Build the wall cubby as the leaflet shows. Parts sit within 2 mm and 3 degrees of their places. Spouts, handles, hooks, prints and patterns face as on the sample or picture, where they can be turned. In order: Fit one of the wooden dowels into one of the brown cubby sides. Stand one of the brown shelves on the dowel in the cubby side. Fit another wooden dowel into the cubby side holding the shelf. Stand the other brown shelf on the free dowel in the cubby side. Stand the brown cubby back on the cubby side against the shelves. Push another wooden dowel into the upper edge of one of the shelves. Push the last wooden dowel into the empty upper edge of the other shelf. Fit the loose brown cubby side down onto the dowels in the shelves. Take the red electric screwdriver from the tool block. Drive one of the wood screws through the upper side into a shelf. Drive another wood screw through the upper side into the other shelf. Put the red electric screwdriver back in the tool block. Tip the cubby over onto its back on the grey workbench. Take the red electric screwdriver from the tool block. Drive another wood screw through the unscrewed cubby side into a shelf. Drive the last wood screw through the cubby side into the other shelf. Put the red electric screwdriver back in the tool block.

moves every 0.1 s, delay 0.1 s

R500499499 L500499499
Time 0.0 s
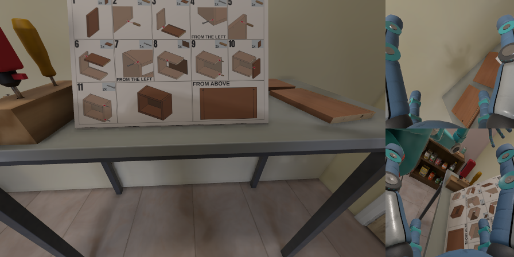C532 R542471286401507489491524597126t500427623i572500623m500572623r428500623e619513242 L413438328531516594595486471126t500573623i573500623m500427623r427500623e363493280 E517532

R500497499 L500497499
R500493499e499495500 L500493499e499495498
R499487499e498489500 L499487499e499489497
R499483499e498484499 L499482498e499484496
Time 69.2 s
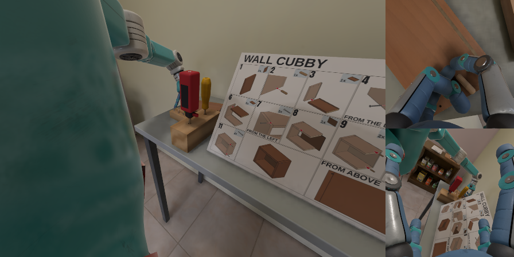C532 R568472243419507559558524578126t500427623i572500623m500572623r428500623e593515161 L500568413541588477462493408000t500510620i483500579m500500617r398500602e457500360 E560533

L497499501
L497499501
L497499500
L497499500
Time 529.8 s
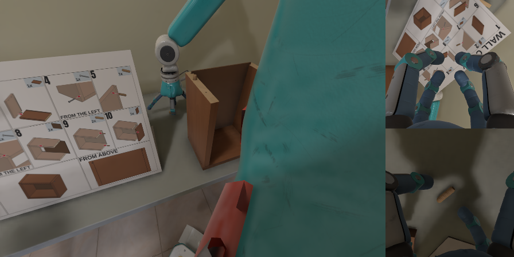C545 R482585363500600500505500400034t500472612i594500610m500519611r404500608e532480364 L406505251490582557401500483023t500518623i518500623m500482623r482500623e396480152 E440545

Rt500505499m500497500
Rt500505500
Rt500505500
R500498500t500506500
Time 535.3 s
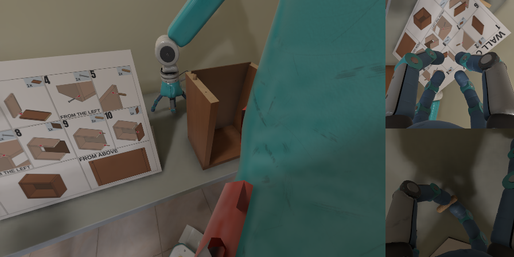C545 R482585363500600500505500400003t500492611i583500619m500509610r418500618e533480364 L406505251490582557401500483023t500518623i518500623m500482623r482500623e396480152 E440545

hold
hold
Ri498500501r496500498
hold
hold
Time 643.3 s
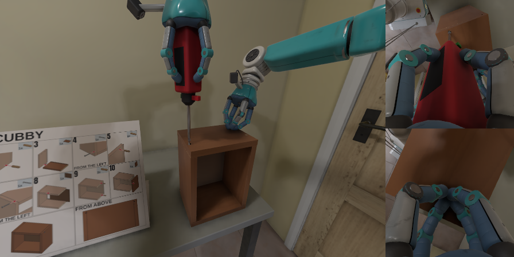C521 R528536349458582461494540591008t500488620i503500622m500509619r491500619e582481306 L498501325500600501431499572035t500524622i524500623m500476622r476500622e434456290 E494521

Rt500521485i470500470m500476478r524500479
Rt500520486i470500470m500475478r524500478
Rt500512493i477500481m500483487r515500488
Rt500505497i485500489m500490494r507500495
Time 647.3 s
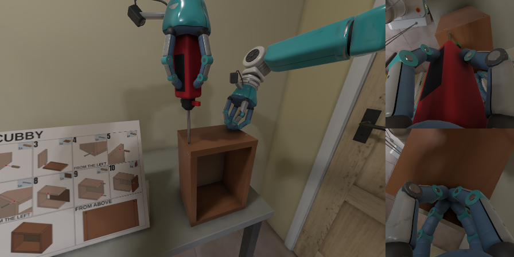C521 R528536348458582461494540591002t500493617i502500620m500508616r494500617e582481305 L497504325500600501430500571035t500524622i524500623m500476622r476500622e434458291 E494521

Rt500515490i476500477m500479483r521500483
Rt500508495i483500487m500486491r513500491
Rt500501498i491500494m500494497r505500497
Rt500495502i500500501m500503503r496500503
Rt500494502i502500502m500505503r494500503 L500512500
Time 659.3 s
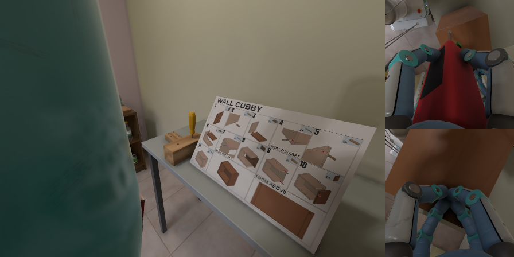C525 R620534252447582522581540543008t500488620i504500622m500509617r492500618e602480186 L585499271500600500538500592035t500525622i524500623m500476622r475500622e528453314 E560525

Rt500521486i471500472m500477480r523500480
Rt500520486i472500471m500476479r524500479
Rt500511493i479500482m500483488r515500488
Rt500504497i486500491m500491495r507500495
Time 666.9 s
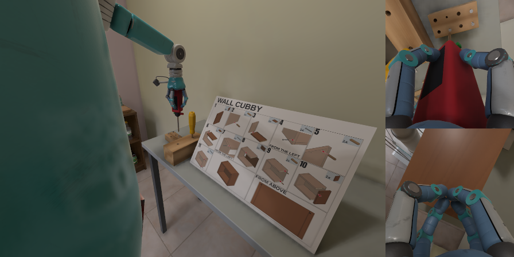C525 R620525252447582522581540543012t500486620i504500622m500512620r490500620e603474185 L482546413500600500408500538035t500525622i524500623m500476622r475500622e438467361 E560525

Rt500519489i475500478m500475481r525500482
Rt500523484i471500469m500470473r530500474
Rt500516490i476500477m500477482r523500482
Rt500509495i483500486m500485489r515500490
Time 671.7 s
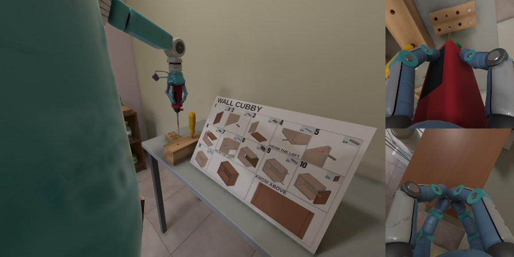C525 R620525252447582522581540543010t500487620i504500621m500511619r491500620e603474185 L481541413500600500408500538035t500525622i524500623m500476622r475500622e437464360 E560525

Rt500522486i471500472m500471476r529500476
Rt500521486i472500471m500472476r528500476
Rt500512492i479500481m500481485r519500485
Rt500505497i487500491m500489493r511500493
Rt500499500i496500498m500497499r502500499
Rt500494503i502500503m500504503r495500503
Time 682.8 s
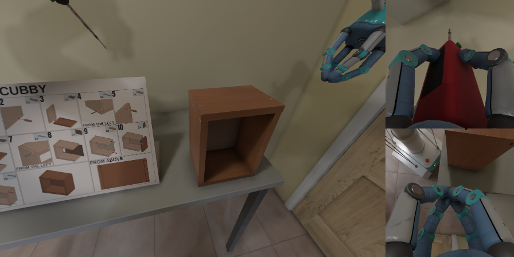C538 R558521338450582473518540590008t500489621i504500622m500510621r492500621e600469282 L409478336509582557421541454035t500525622i524500623m500476622r476500622e358444251 E509538

Rm500497499 E412522
Rt500502500 E447513
Rr502500500
hold
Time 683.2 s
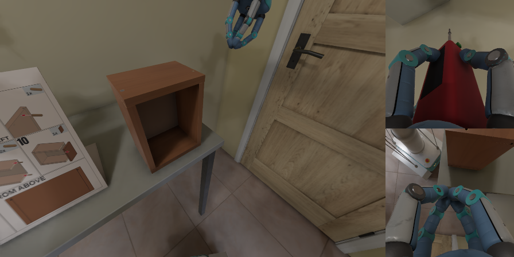C542 R522519352460582459489540591007t500490622i504500623m500510622r492500622e579468311 L382477304492582557439541432035t500525622i524500623m500476622r476500622e358443207 E491543

hold
Rr502500499
hold
Rr502500499
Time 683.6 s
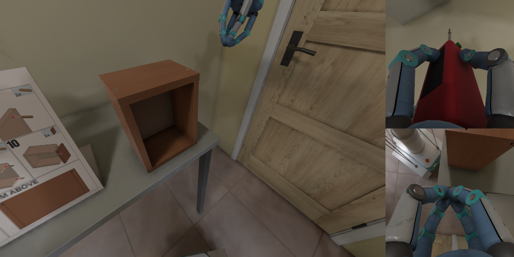C542 R522519352460582459489540591007t500490622i504500623m500510622r493500622e579468311 L381477304491582557439541432035t500525622i524500623m500476622r476500622e359443207 E491543

hold
hold
hold
R501498499 L501498499
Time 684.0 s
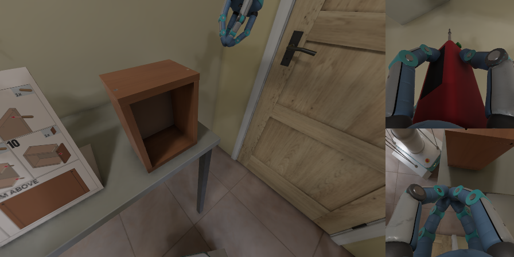C542 R522519352460582459489540591007t500490622i504500623m500510622r493500622e579468311 L381477304491582557439541432035t500525622i524500623m500476622r476500622e359443207 E491543

Rm500497499
hold
hold
hold
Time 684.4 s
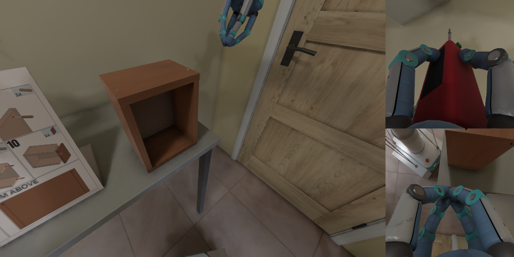C542 R522519352460582459489540591007t500490622i504500623m500510622r493500622e579468311 L381477304491582557439541432035t500525622i524500623m500476622r476500622e358443207 E491543

E501497
Li461501473m499537475r537501475 E501479
Li461501473m499537475r537501475 E501451
Rm500496499 Li461501473m499537475r537501475 E501425
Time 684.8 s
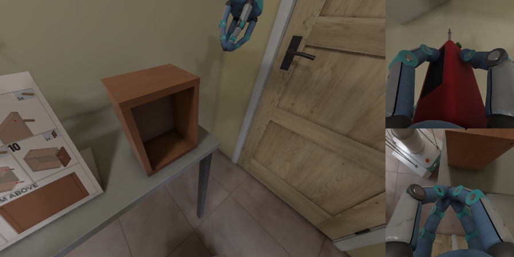C538 R522520351460582459489540591007t500490622i504500623m500510622r493500622e579469311 L382478303492582557439541432035t500525622i524500623m500476622r476500622e358444207 E491538

Li461501473m499537475r537501475 E501417
Li461501473m499537475r537501475 E501431
Li461501473m499537475r537501475
Li461501473m499537475r537501475
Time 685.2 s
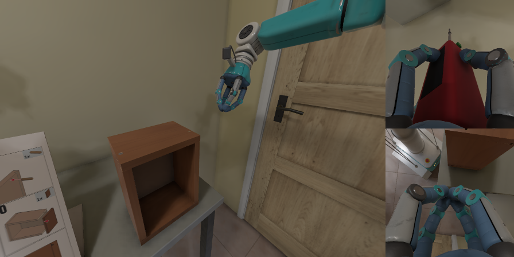C521 R523527350460582459490540591006t500490622i505500623m500509622r493500622e580475309 L382484303492582557439541432035t500525622i524500623m500476622r476500622e358450206 E491521

Li461501473m499537475r537501475
Li461501473m499537475r537501475
Li461501473m499537475r537501475
Li461501473m499537475r537501475
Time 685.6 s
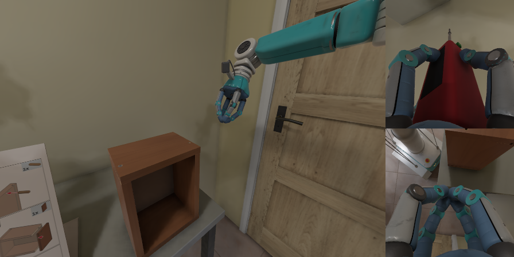C519 R523527350460582459490540591006t500490622i505500623m500509622r493500622e580476309 L382485303492582557439541432035t500525622i524500623m500476622r476500622e358451206 E491519

Li461501473m499537475r537501475
Li461501473m499537475r537501475
Li461501473m499537475r537501475
Li461501473m499537475r537501475
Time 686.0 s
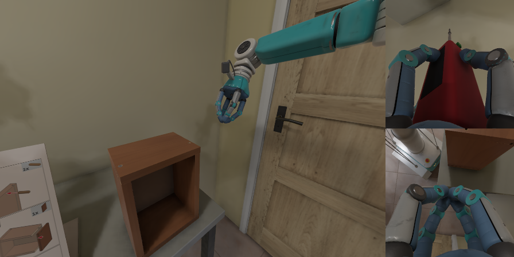C519 R523527350460582459490540591006t500490622i505500623m500509622r493500622e580476309 L382485303492582557439541432035t500525622i524500623m500476622r476500622e358451206 E491519

Li461501473m499537475r537501475
Li461501473m499537475r537501475
Li461501473m499537475r537501475
Li461501473m499537475r537501475
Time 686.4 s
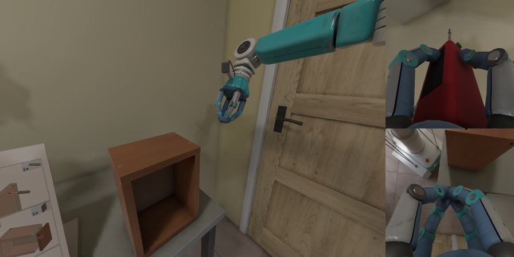C519 R523527350460582459490540591006t500490622i505500623m500509622r493500622e580476309 L382485303492582557439541432035t500525622i524500623m500476622r476500622e358451206 E491519

Lt500473485i461501473m499537475r537501475
Li461501473m499537475r537501475
Li461501473m499537475r537501475
Li461501473m499537475r537501475
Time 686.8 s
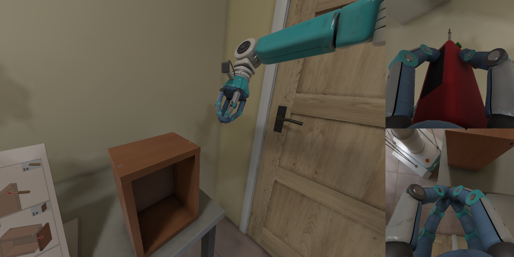C519 R523527350460582459490540591006t500490622i505500623m500509622r493500622e580476309 L382485303492582557439541432035t500525622i524500623m500476622r476500622e358451206 E491519

Li461501473m499537475r537501475
Li461501473m499537475r537501475
Li461501473m499537475r537501475
Li461501473m499537475r537501475
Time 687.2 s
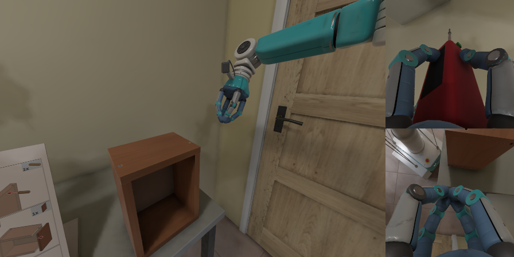C519 R523527350460582459490540591006t500490622i505500623m500509622r493500622e580476309 L382485303492582557439541432035t500525622i524500623m500476622r476500622e358451206 E491519

Li461501473m499537475r537501475
Li461501473m499537475r537501475
Li461501473m499537475r537501475
Li461501473m499537475r537501475
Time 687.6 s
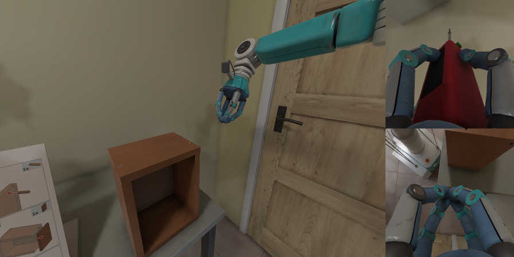C519 R523527350460582459490540591006t500490622i505500623m500509622r493500622e580476309 L382485303492582557439541432035t500525622i524500623m500476622r476500622e358451206 E491519

Li461501473m499537475r537501475
Li461501473m499537475r537501475
Li461501473m499537475r537501475
Li461501473m499537475r537501475
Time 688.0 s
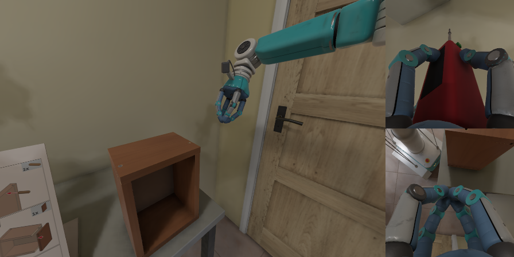C519 R523527350460582459490540591006t500490622i505500623m500509622r493500622e580476309 L382485303492582557439541432035t500525622i524500623m500476622r476500622e358451206 E491519

Li461501473m499537475r537501475
Li461501473m499537475r537501475
Li461501473m499537475r537501475
Li461501473m499537475r537501475
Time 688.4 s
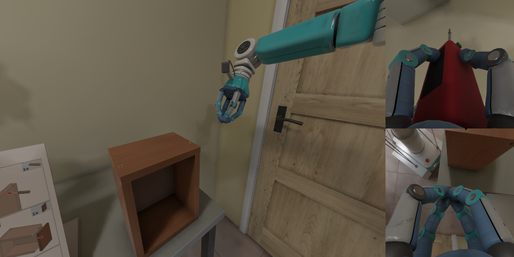C519 R523527350460582459490540591006t500490622i505500623m500509622r493500622e580476309 L382485303492582557439541432035t500525622i524500623m500476622r476500622e358451206 E491519

Li461501473m499537475r537501475
Li461501473m499537475r537502475
Li461501473m499537475r537502475
Li461501473m499537475r537502475
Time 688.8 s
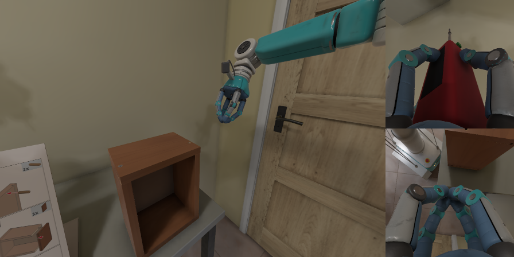C519 R523527350460582459490540591006t500490622i505500623m500509622r493500622e580476309 L382485303492582557439541432035t500525622i524500623m500476622r476500622e358451206 E491519

Li461501473m499537475r537502475
R498499497501498500500 Li461502473m499537475r537502475
R494498495504494499500 Li461502473m499537475r537502475
R489498494507489498500 Li461502473m499537475r537502475
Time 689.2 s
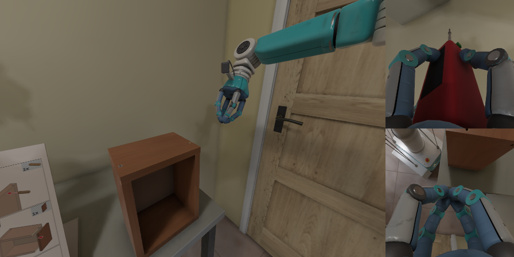C519 R522527349462583460486538591006t500490622i505500623m500509622r493500622e579475309 L382485303492582557439541432035t500525622i524500623m500476622r476500622e358451206 E491519

R485498492509486498500 Li461502473m499537475r537502475
R483498491509485498500 Li461502473m499537475r537502475
R483498491509484498500 Li461502473m499537475r537502475
R483499491510484498500 Li461502473m499537475r537502475
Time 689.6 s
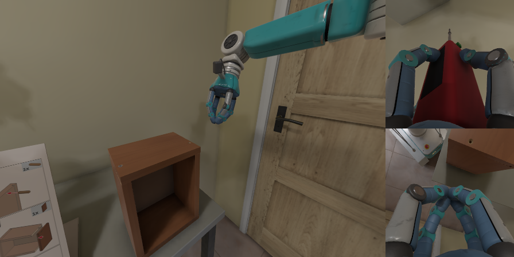C519 R515527346473589464467527590006t500490622i505500623m500509622r493500622e574473309 L382485303492582557439541432035t500525622i524500623m500476622r476500622e358451206 E491519

R483498491510484498500 Li461502473m499537475r537502475
R483498491510484498500 Li461502473m499537475r537502475
R484499490510484497500 Li461502473m499537475r537502475
R484498490510484497500e487490500 Li461502473m499537475r537502475
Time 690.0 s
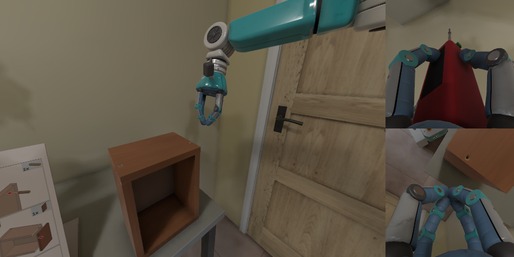C519 R507527342486596474444514582006t500490622i505500623m500509622r493500622e570470309 L382485303492582557439541432035t500525622i524500623m500476622r476500622e358451206 E491519

R483498491509484498500e486489499 Li461502473m499537475r537502475
R483498491509484498500e487493499 Li461502473m499537475r537502475
R483499490510484498500e489495499 Li461502473m499537475r537502475
R483498490510484498500e489492498 Li461502473m499537475r537502475
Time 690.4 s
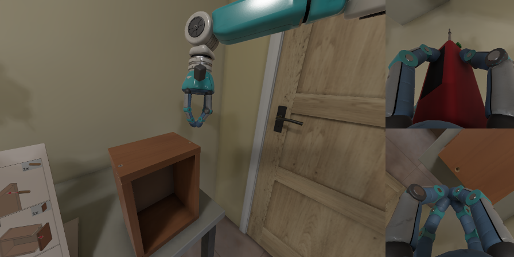C519 R499527339494599486426505567006t500490622i505500623m500509622r493500622e564467309 L382485303492582557439541432035t500525622i524500623m500476622r476500622e358451206 E491519

R484498491510484498500e489493498 Li461502473m499537475r537502475
R483498491510485498500 Li461502473m499537475r537502475
R483499490510485498500 Li461502473m499537475r537502475
R483499490509484498500 L507495501499502501500i461502473m499537475r537502475
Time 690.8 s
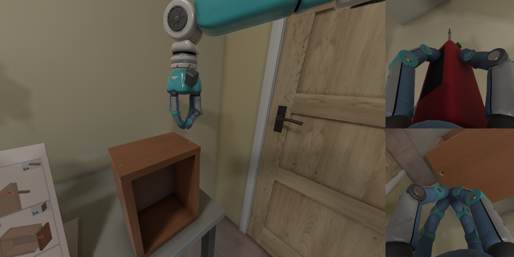C519 R493527336498600498414499551006t500490622i505500623m500509622r493500622e559464308 L382484303492582557439541432035t500525622i524500623m500476622r476500622e358451206 E491519

R484498490509484497500 L519491504497506502500i461502473m499537475r537502475
R484499491510484497500 L532487508496511502500i461502473m499537475r537502475
R484499491510484498500 L542483511495514503500i461502473m499537475r537502475
R484499490510484498500 L547482512493515504500i461502473m499537475r537502475
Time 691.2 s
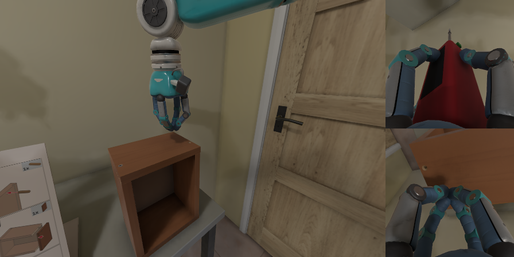C519 R486527332501599513404497528006t500490622i505500623m500509622r493500622e554462307 L394480306497585553428535440035t500525622i524500623m500476622r476500622e358452218 E491519

R484498491510484498500 L550483513493516505500i461502473m499537475r537502475
R484499491509484498500e487492495 L550486513493516504500i461502473m499537475r537502475e515495551
R484499490509484498500 L550489512493517504500i461502473m499537475r537502475e520493548
R484498490510484498500 L549492512493517504500i461502473m499537475r537502475
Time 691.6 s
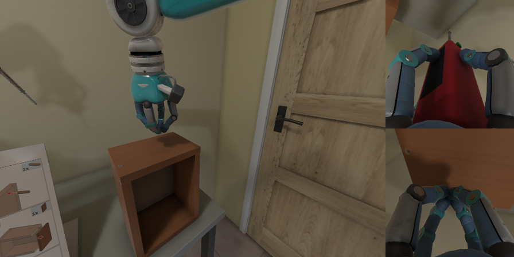C519 R478528329499596527400498504006t500490622i505500623m500509622r493500622e548459305 L416475312503590543413524456035t500525622i524500623m500476622r476500622e365450241 E491519

R484499489510484498500 L549495512494516504500i461502473m499537475r537502475
R484498491510484498500 L549497513494516504500i461502473m499537475r537502475
R484499490510484498500 L550498513493516504500i461502473m499537475r537502475
R484499490510484498500 L550498512493516504500i461502473m499537475r537502475
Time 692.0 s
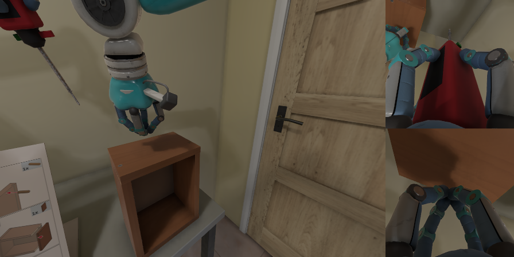C519 R470528325493591542403504476006t500490622i505500623m500509622r493500622e543457303 L440474318507595531403513480035t500525622i524500623m500476622r476500622e379449261 E491519

R484499490510485498500 L549497512494517504500i461502473m499537475r537502475
R484499490509485498500 L549498512494517504500i461502473m499537475r537502475e544493531
R485499490509485497500 L549499512494516504500i461502473m499537475r537502475e546493527
R487499492509486498500 L549502512494516505500i461502473m499537475r537502475
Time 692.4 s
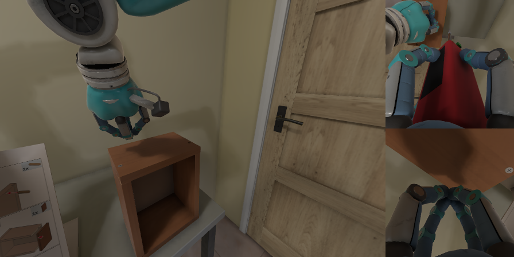C519 R463528322486584552411512456006t500490622i505500623m500509622r493500622e538456300 L461475324507598519400506504035t500525622i524500623m500476622r476500622e398446275 E491519

R490499493507489499500 L549507512493516505500i461502473m499537475r537502475
R494498496504493499500 L548511512493516504500i461502473m499537475r537502475
L547515512494516504500i461502473m499537475r537502475
R499499498 L546519512495515504500i461502473m499537475r537502475
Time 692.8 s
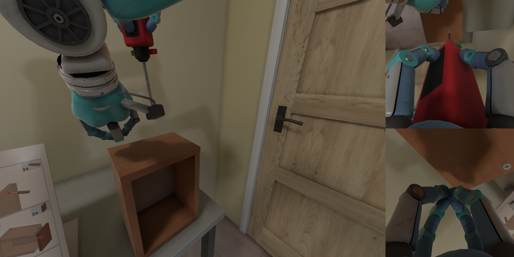C519 R461528321482582555415515449006t500490622i505500623m500509622r493500622e536455299 L479480329504600508403502525035t500525622i524500623m500476622r475500622e421448283 E491519

L545520511495515504500i461502473m499537475r537502475
L538518509495513503500i461502473m499537475r537502475
L529513507496509502500i461502473m499537475r537502475
L518507504498506501500i461502473m499537475r537502475
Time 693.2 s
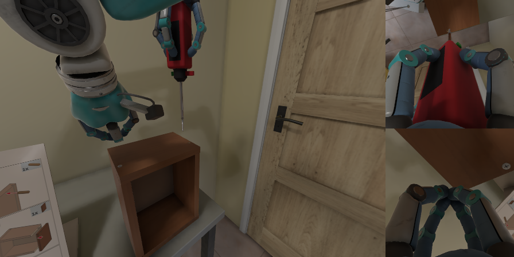C519 R461528321482582554415515449006t500490622i505500623m500509622r493500622e536455299 L497490333500600499410500544035t500525622i524500623m500476622r475500622e445453285 E491519

L507501501i461502473m499537475r537502475
L501498499i461502473m499537475r537502475
Li461502473m499537475r537502475
Li461502473m499537475r537502475
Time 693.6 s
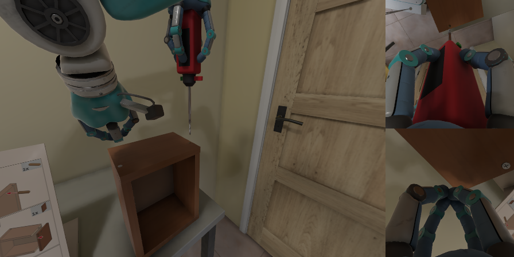C519 R461528321482582554415515449006t500490622i505500623m500509622r493500622e536455299 L498490334500600499411500545035t500525622i524500623m500476622r475500622e448453284 E491519

Li461502473m499537475r537502475
Li461502473m499537475r537502475
Li461502473m499537475r537502475
Li461502473m499537475r537502475
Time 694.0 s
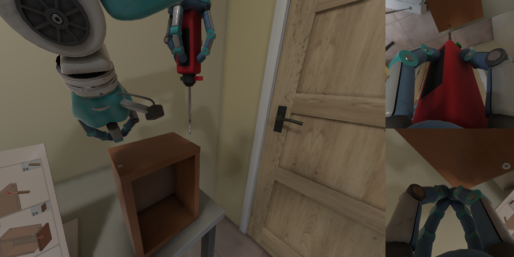C519 R461528321482582554415515449006t500490622i505500623m500509622r493500622e536455299 L498490334500600500411500545035t500525622i524500623m500476622r475500622e448453284 E491519

Li461502473m499537475r537502475
Li461502473m499537475r537502475
Li461502473m499537475r537502475
Li461502473m499537475r537502475
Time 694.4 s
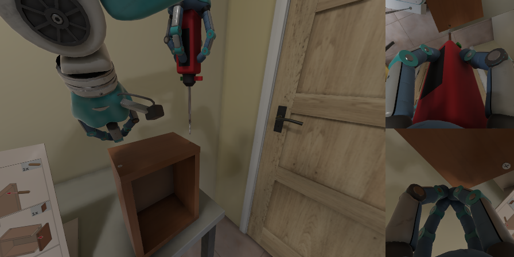C519 R461528321482582554415515449006t500490622i505500623m500509622r493500622e536455299 L498490334500600500411500545035t500525622i524500623m500476622r475500622e448453284 E491519

Li461502473m499537475r537502475
Li461502473m499537475r537502475
Li461502473m499537475r537502475
Li461502473m499537475r537502475
